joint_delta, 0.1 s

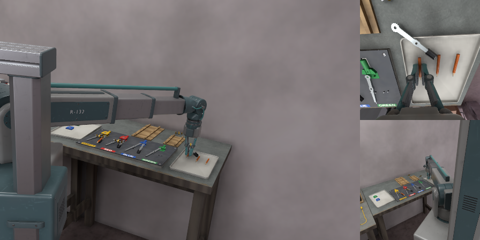R joints 54 86 147 147 0 -85 -29, 487 -612 30, 0 0 -100, -43 -90 0, 5. Torso joints 606. Base. Camera -797 -334 607, 94 -16 -31, -12 -98 13

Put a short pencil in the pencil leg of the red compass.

R483520488488500480506497 B500500500
